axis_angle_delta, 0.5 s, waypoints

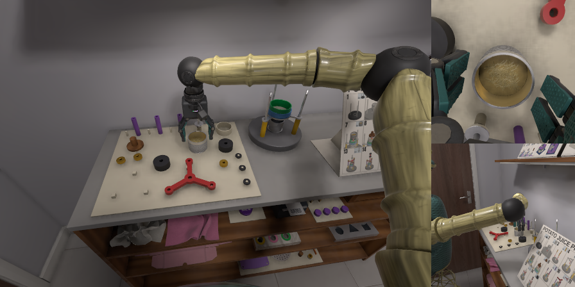R 707 36 72, -1 0 -100, -7 100 0, 86. Base. Head -3 41. Camera 134 -5 526, 75 -4 -66, -5 -100 0

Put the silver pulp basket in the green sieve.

position: 0.0 0.0 -1.7; rotation: 0.27 -0.91 0.30 0.1
